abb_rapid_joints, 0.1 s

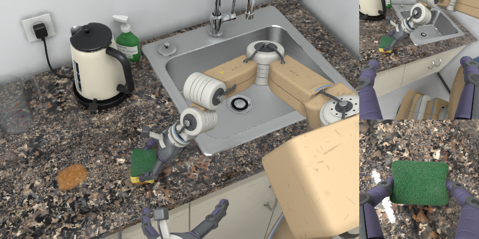R joints 68 47 -68 119 -74 -37 -141, 465 -223 954, 56 20 -80, 33 -94 0, 69, tips 0 -43 146, 0 43 147. L joints 86 30 -43 141 -69 -1 -127, 276 -11 1205, 15 -86 -48, -91 -31 27, 126, tips 0 75 146, 0 -74 147. Torso joints 532. Camera 142 339 1941, 23 -58 -78, -94 -35 -1
T_ROB_R: MoveAbsJ [68.2,46.8,-67.8,118.6,-73.6,-37.2,-141.3], vmax, fine, tool0;
T_ROB_R: g_MoveTo 68.9;
T_ROB_R: Set_thumb [0.0,-42.7,146.2];
T_ROB_R: Set_index [0.0,42.8,146.9];
T_ROB_L: MoveAbsJ [85.7,29.9,-43.4,141.3,-68.9,-1.5,-126.9], vmax, fine, tool0;
T_ROB_L: g_MoveTo 126.1;
T_ROB_L: Set_thumb [0.0,74.6,146.0];
T_ROB_L: Set_index [0.0,-74.1,146.5];
Set_torso [531.9];

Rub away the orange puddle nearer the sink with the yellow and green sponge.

T_ROB_R: MoveAbsJ [66.5,47.0,-68.1,117.8,-71.2,-38.3,-143.7], vmax, fine, tool0;
T_ROB_R: g_MoveTo 54.0;
T_ROB_R: Set_thumb [0.0,-38.2,146.1];
T_ROB_R: Set_index [0.0,35.2,146.0];
T_ROB_L: MoveAbsJ [85.7,29.9,-43.4,141.2,-68.9,-1.5,-127.0], vmax, fine, tool0;
